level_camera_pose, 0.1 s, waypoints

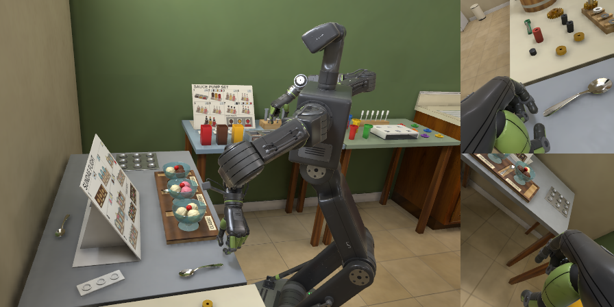R 277 487 1675, 0 100 0, -95 0 -30, 29, tips 15 16 125, 15 77 126, 6 43 74, -10 40 66, -22 39 59. L 30 684 888, -27 96 -11, -42 -1 91, 7, tips 18 -31 106, 18 -63 108, 6 -43 74, -10 -40 66, -21 -39 59. Base. Camera 722, 3 38 93, 100 -8 0
R569622669500600500405500470029t500500500i500500500m500500500r500500500l500500500 L507671472473596489458499591007t500500500i500500500m500500500r500500500l500500500 B500500500

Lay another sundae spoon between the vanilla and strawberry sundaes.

R569622669500600501405500470029i500501500m500500499r500500499l501500499 L507671464474596488458500591007
